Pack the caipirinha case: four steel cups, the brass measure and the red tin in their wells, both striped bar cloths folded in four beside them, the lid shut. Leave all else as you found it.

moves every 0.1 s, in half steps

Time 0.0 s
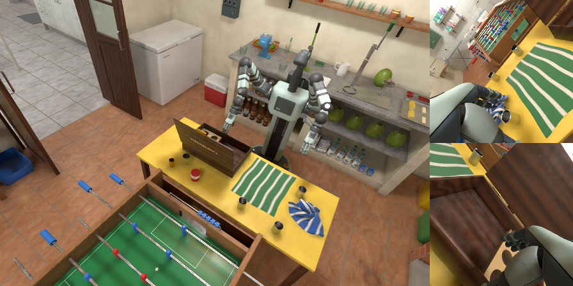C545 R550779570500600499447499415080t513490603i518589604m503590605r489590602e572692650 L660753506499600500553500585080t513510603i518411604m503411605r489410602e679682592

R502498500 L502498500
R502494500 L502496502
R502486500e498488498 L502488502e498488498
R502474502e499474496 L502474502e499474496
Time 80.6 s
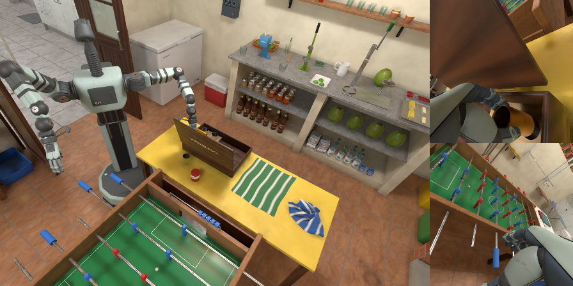C545 R330737440500600500539500408080t513490603i518589604m503590605r489590602e276650502 L486792552499600500469500595028t513481604i520441605m505440605r492464546e452711631

L497498504
L497500505
L497504505
L497506504
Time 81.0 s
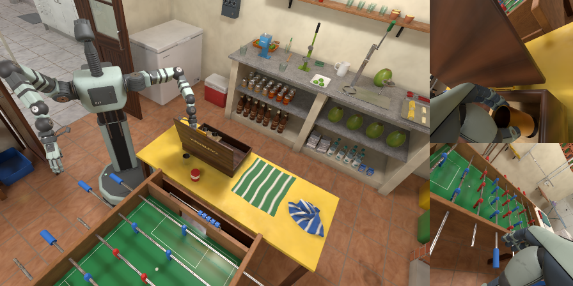C545 R330737440500600500539499408080t513490603i518589604m503590605r489590602e276650502 L486793553500600500469500595028t513481604i520441605m505440605r492464546e452711631

L498508502
L498510502
L498510502
L498508502
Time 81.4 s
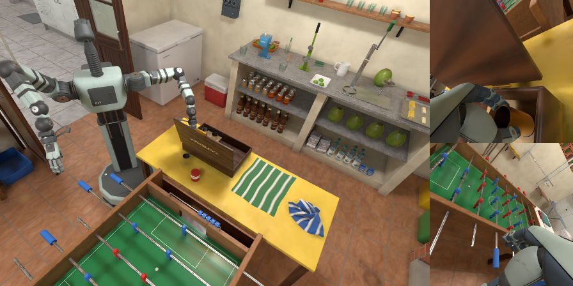C545 R330737440500600500539500408080t513490603i518589604m503590605r489590602e276650502 L486795553500600500469500595028t513481604i520441605m505440605r492464546e453712630

L498508502
L496508499
L496508499
L498510502
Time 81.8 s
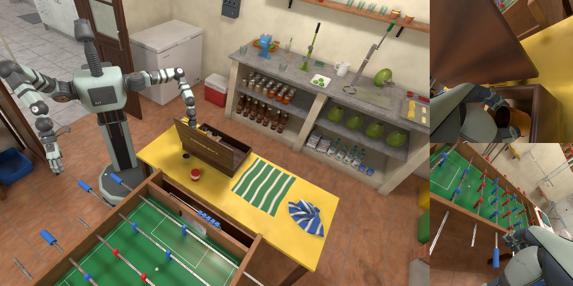C545 R330737440500600500539500408080t513490603i518589604m503590605r489590602e276650502 L486798552500600500469500595028t513481604i520441605m505440605r492464546e453712629

L498508502
L498508502
L498508502
L498508502
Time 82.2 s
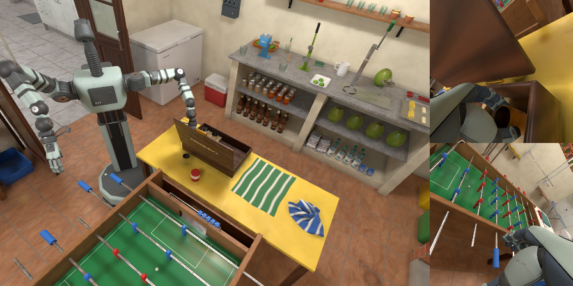C545 R330737440500600500539500408080t513490603i518589604m503590605r489590602e276650502 L486800553500600500469500595028t513481604i520441605m505440605r492464546e454712628

L498510502
L498510500
L498508500
L496504501
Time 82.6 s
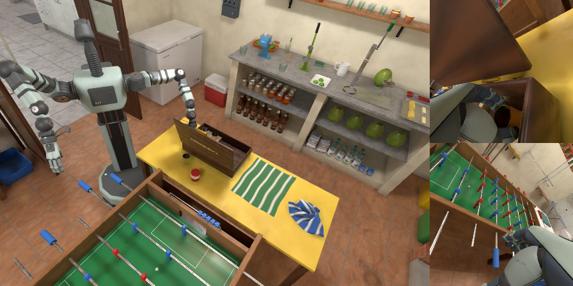C545 R330737440500600500539499408080t513490603i518589604m503590605r489590602e276650502 L486802552500600500469500595028t513481604i520441605m505440605r492464546e455712626

L498502502
L498502502
L498498502
hold
